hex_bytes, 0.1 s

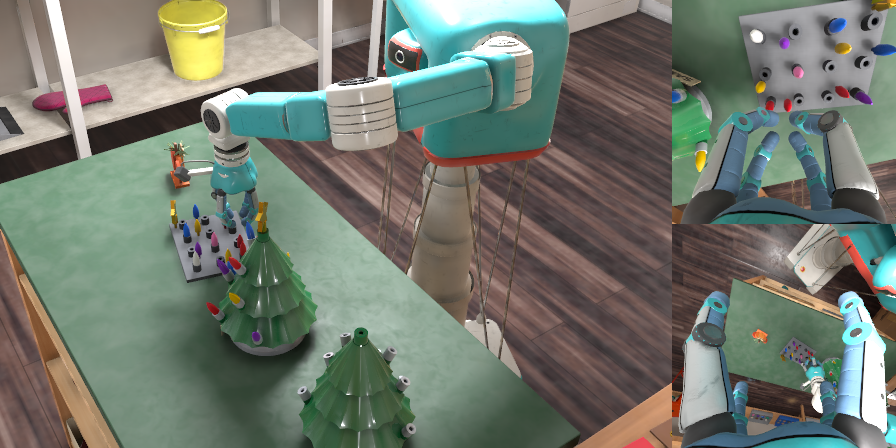R -86 481 1505, 0 100 0, 17 0 -98, 126, tips 0 -73 123, 72 0 123, 0 72 123, -72 0 123. L -167 877 1135, 0 100 0, -85 1 52, 20, tips 0 17 123, 16 0 123, 0 -16 123, -16 0 123. Base. Camera 970, 1 62 79, 100 -1 0

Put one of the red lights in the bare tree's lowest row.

8008008008008008000008008008008008008008008008008008008007FF815827800800800D7A800800800800800800800800800800800800800800800
